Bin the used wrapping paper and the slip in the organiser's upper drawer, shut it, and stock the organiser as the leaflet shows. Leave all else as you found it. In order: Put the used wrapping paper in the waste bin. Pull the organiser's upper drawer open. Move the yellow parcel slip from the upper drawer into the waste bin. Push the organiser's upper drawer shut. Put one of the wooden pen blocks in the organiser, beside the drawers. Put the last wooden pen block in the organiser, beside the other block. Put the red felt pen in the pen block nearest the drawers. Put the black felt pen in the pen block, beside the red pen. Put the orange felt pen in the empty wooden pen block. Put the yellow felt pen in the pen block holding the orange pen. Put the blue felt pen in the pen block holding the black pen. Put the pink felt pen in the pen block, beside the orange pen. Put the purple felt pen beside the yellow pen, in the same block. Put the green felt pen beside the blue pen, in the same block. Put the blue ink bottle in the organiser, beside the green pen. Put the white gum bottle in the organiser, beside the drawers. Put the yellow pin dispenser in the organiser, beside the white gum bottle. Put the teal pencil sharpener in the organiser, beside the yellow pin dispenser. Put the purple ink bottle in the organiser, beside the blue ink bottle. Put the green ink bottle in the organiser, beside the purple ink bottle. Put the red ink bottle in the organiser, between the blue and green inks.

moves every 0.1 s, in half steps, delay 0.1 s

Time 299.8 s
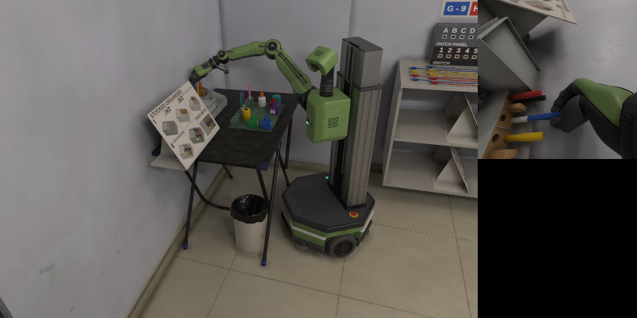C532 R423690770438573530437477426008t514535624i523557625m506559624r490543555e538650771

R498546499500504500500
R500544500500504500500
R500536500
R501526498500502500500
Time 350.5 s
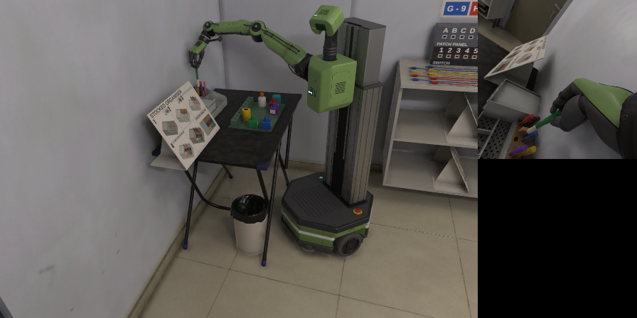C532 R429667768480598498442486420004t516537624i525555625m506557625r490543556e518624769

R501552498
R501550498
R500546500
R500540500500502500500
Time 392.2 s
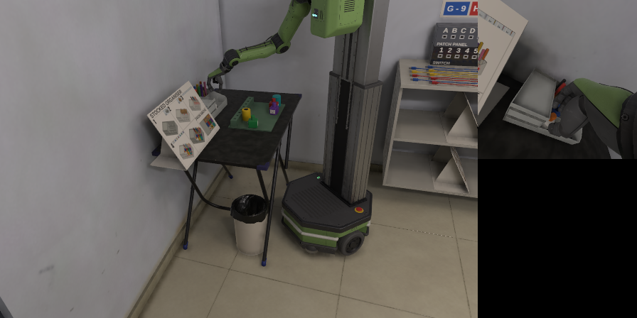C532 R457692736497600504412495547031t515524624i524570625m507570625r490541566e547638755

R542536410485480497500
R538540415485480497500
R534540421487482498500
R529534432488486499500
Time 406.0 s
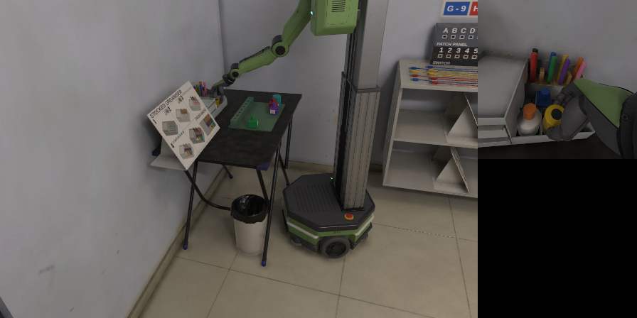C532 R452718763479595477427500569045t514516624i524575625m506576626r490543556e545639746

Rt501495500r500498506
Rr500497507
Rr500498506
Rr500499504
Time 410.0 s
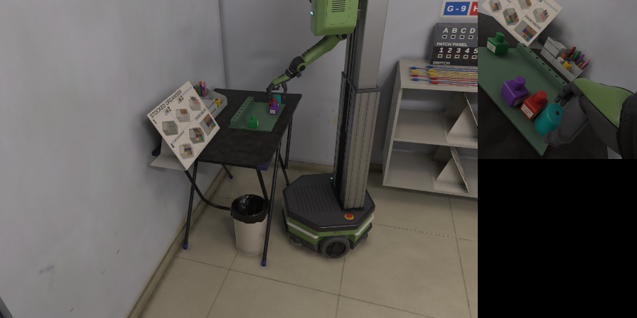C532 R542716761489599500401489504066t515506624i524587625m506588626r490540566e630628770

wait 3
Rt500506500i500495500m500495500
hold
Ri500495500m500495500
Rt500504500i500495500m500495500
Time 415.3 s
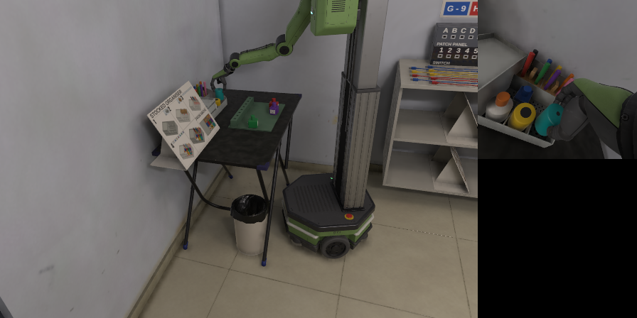C532 R457707776494600504411493546043t515518624i524575625m506575625r489544555e552640753

hold
hold
R502500501502500501500t503522495m499490498
R503502502500500503500
R503506502
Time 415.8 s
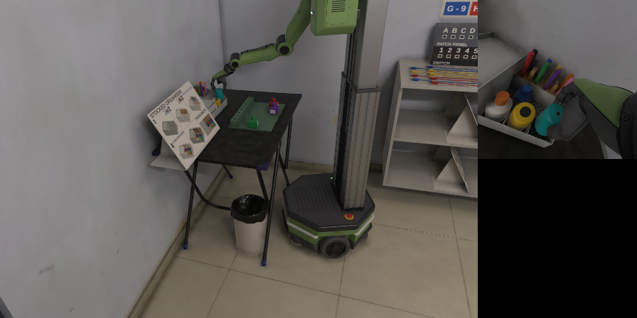C532 R457708777494600504411493545043t516518624i524575625m506575625r489544555e552640753

R502508501
R500508500502498501500
R500510500
R500512500500498500500
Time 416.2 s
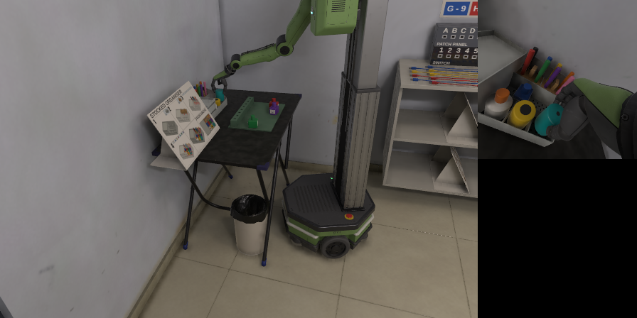C532 R457709777493600504411491545042t516518624i524575625m506575625r489544555e552640753

R500510500
R500506500
hold
hold
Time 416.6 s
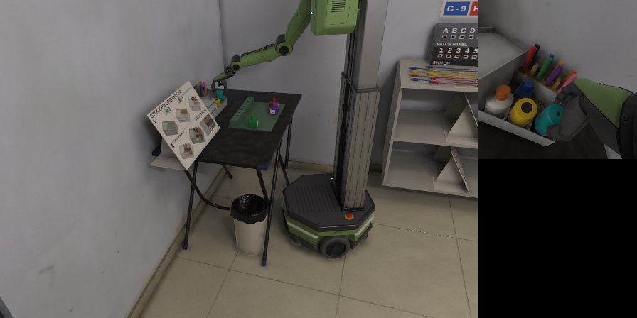C532 R457711777493600504411492544042t516518624i524575625m506575625r489544555e551640752

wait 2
R500508497501496498500
R501518496504494498500t501522495i498488498
R500524497501494498500
R498526499
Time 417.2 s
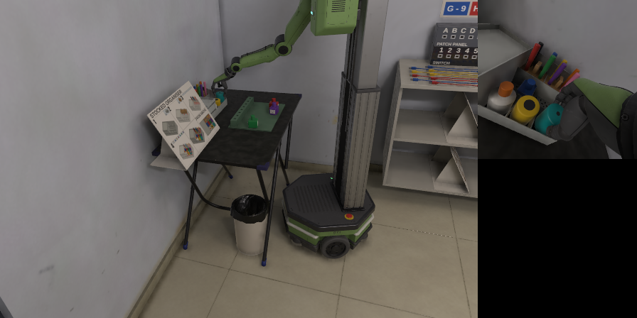C532 R458714776494600505409492542043t516518624i524576625m506575625r489544555e550640752

R500522500500498500500
R500514500
R500506500
hold
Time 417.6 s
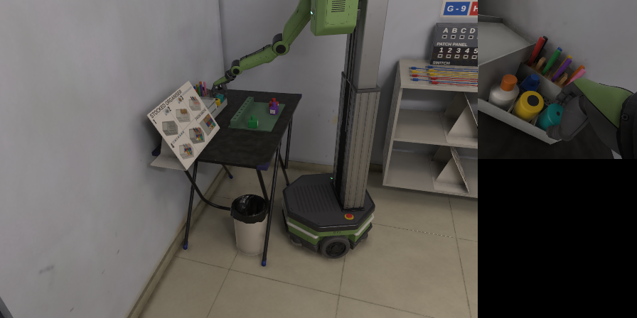C532 R457718777494600505409492540043t516518624i524576625m506575625r489544555e547638751

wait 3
Rt500511498i499494499m500495499
Rt501500500i500499500m500499500
Rt500499500i500502500m500501500
Rt500498500i500503500m500503500
Rt500497500i500504500m500504500
Rt500493500i500507500m500508500r500499502
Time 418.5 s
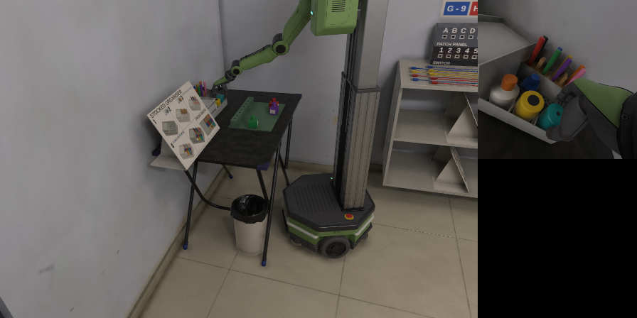C532 R457718776494600505409492540047t516515624i524578625m505577626r489544555e547638750

Rt500494500i500505500m500506500r501497506
Rt500497500r501497506
Rm501501500r500498506
Rr500500505
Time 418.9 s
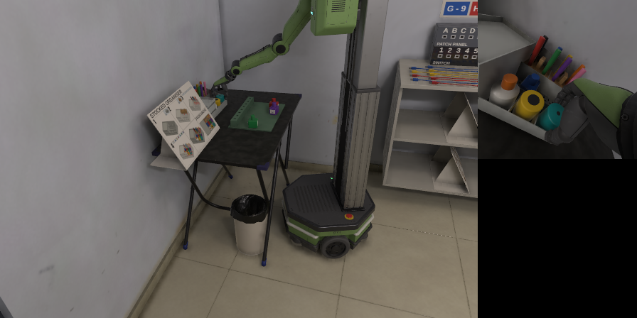C532 R457718776494600505409492540060t515509624i524584625m506584625r490541561e547638750

R500490500
R500476500r500500502
R501464498502502501500
R502456497
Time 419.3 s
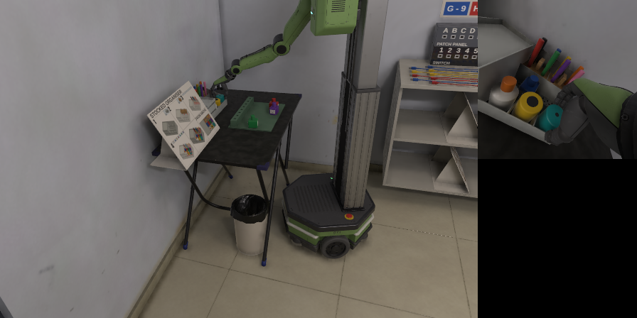C532 R457716776494600506409492541060t515509624i524584625m506584625r490541565e548639751

R519460491503500500500
R543472477503494500500
R568488463503490500500
R587496454503488500500
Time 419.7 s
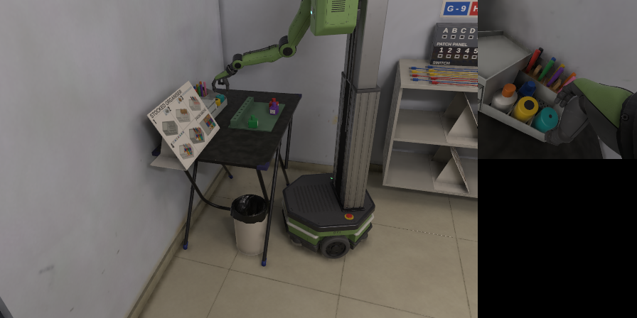C532 R461708774493600507409491540060t515509624i524584625m506584625r490540566e558643753

R595502449501486498500
R597504446500486500500
R595502445498486499500
R595500445497488498500
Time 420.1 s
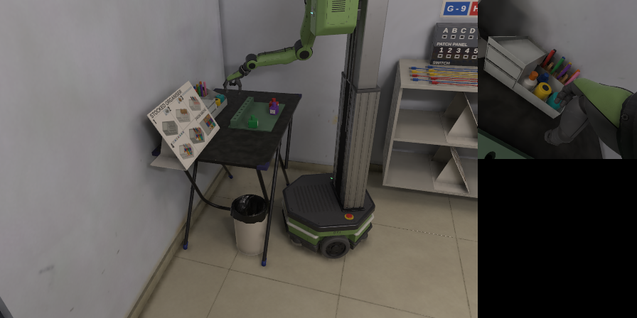C532 R480707765493599508405491531060t515509624i524584625m506584625r490540566e580648754

R594498447496488499500
R596496448496488499500
R596494448496488499500
R596490448494488498500
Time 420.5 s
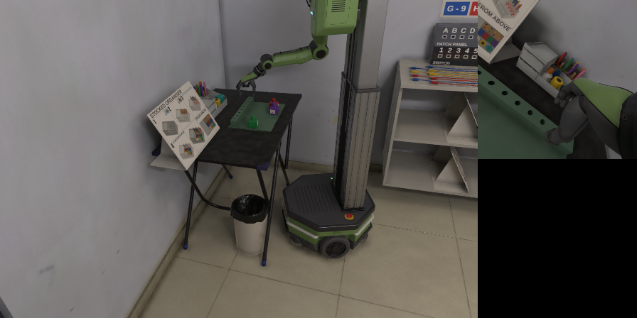C532 R500707754493600505403492522060t515509624i524584625m506584625r490540566e600648754

R596488448494490498500
R596488451494490498500
R592496453494490498500
R588504455494492498500
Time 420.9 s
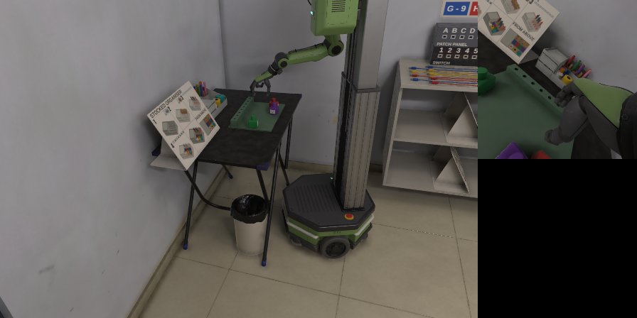C532 R520704744493600501401493515060t515509624i524584625m506584625r490540566e619644753

R573514463494494498500
R549526476496496499500
R526524487
R512514494
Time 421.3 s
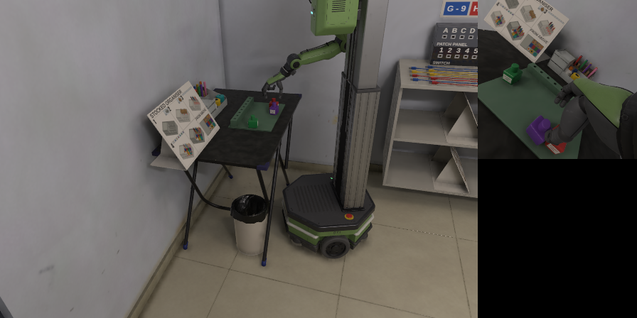C532 R535706736494600497401494510060t515509624i524584625m506584625r490540566e632639748

hold
hold
hold
hold
R498514499t500505500i500495500m500496500
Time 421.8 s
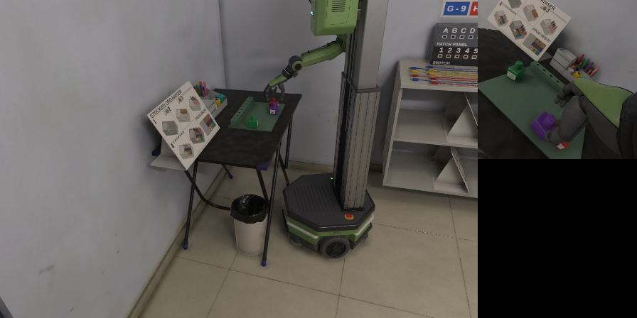C532 R536708736494600496401495510060t515509624i524584625m506584625r490540566e633639747

R498528499t500507500i500493500m500492500
R498532499t500507500i500497500m500497499
R498528499t499502500i500497500m500497500
R500516500t499503500i500495500m500495500
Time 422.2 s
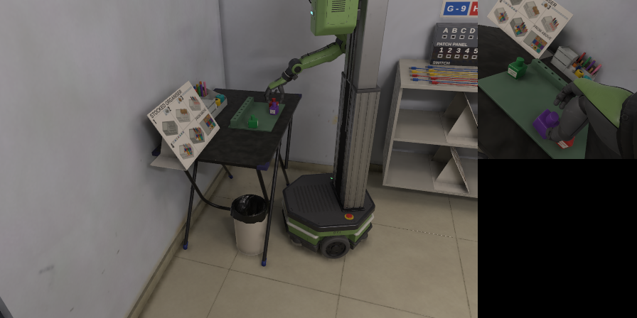C532 R536713735494600496401495510048t516515624i524578625m506579625r490540566e631640745

Rt500504500m500495500
Rt500504500m500496500
Rt501507499i500497500m500497499r500500499
Rt500501500i500499500m500499500r500500501
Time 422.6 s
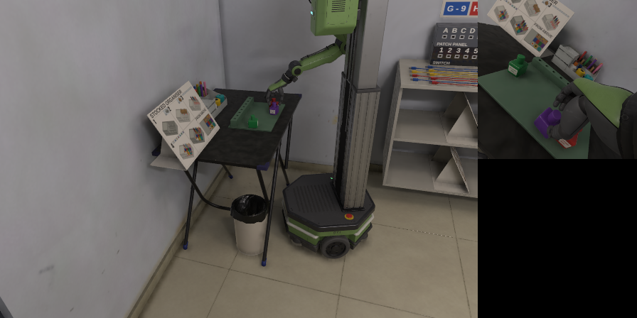C532 R536715735494600496401494510040t515519624i524574625m506574625r490540566e631640745

Rt500506499i500497499m500497499r500500499
Rt500498500i500501500m500501500r500500501
hold
Rt500502501i500498501m500497501
Rt500503501
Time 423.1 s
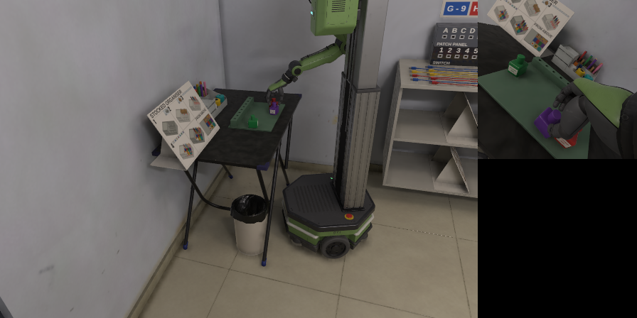C532 R536715735494600496401495510036t515521624i524573625m506573625r490540566e631640745

Rt500504500i500495500m500496500
Rt500505500i500494500m500495500
Ri500494500m500495500
Rt499504500i500494500m500495500
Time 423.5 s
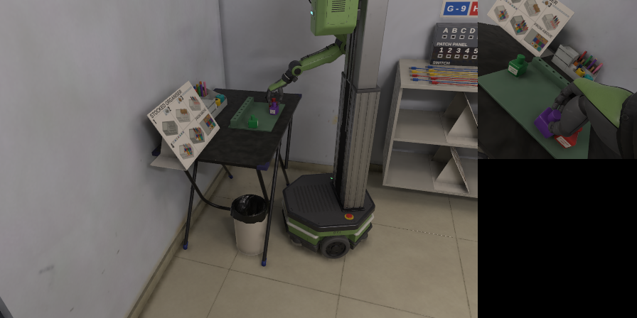C532 R536715735494600496401495510024t516527624i524566626m506566625r490540566e631640745

Rt499504500i500494500m500495500
Rt500504500i500496500m500495500
Rt500499500i500500499m500495500
Rt501505499i499496499m500498499r500500499
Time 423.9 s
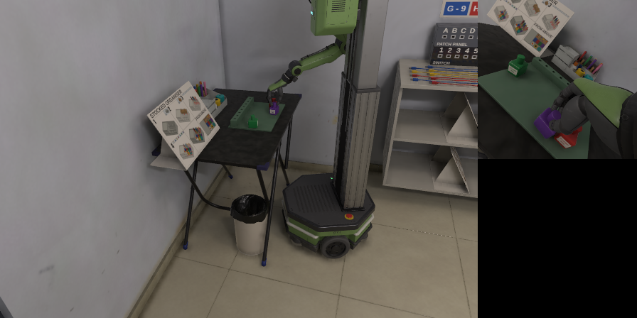C532 R536715735494600496401494510017t515530625i524562626m506561626r490540566e631640745

Rt501514496i499492498m500495497r500500497
Rt501517495i499491498m499495497
R501498498m499494497r500500497
R501480498t502516495i498490497m499493497r500500497
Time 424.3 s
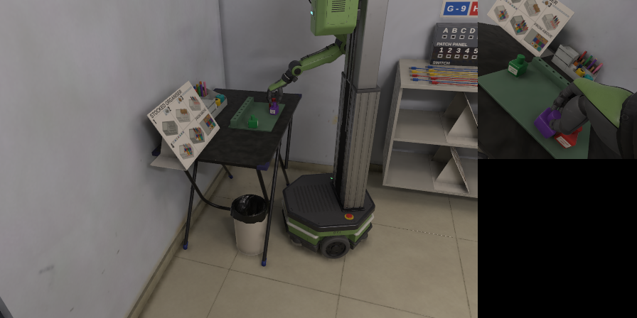C532 R536715735494600496401495510014t515531624i524561626m506561625r490540564e631640745

R500460500t502516495r500500497
R497452500t502517495r500500497
R498456499t502518494i498490496m500492497r500501497
R500472500t502520493i498489496m500491496r500501497
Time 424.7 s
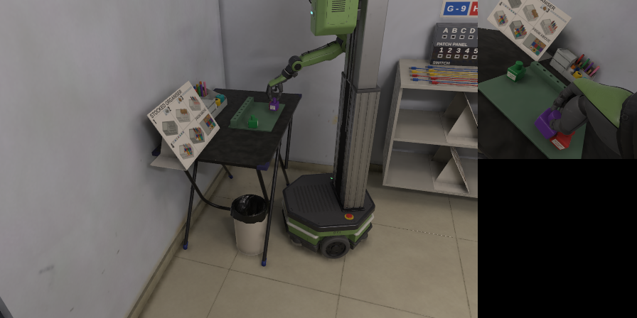C532 R536707735494600496401495510014t515531624i524560626m506560625r490540560e632639747

Rt503522493i498488496
Rm500491496r500501498
hold
Rr500501499
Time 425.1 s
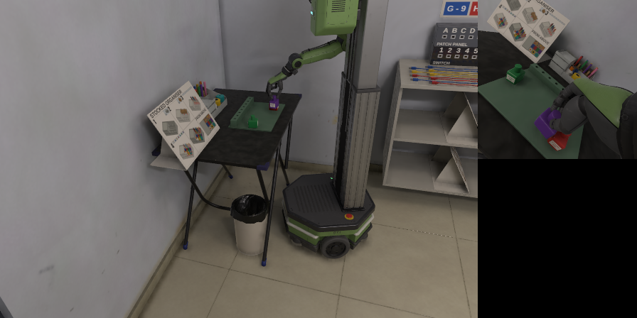C532 R536705736494600496401495510013t515532624i525560626m506560625r490542556e633638748

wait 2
R497476500500502500500
R491454509500504497500
R476440527500512493500
R458442549501522491500
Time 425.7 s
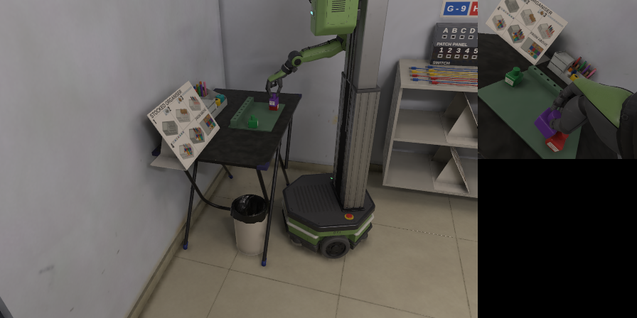C532 R536700736495600496401495511013t515532624i525560626m506560625r490543556e633637750

R445454564503532490500
R439472572505536489500
R438482577507538490500
R439482579507538493500
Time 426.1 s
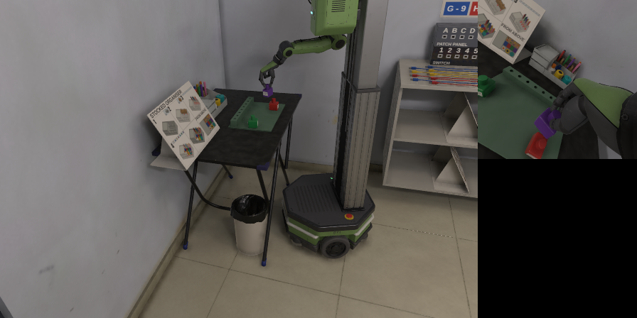C532 R526691748501600498405502531013t515532624i525560626m506560625r490543556e620639762

R443480580508538496500
R445480581507538497500t503521492i497487495r500501500
R448476581507540500500
R450472577507540500500
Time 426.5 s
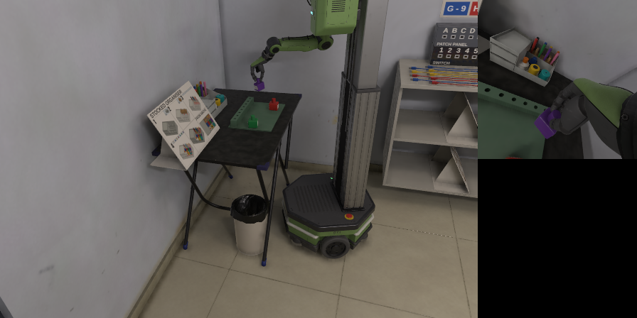C532 R514688765505600502418503557013t515532624i525560626m506560625r490543556e604640769

R453468577506538502500
R456466576508538503500
R461464575507538505500
R465462573507538505500
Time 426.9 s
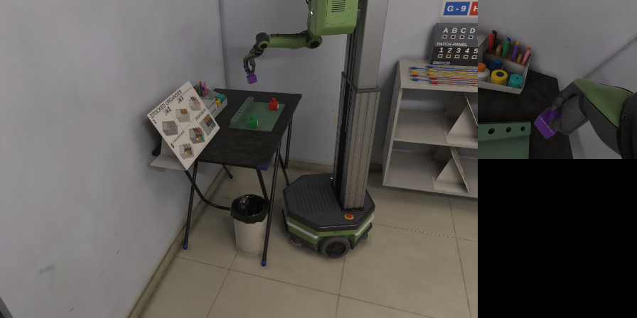C532 R504682780505600505437500578013t515532624i525560626m506560625r490543556e591638774

R469458571507538505500
R472456571505538506500
R474454568505538506500
R478452565504538508500
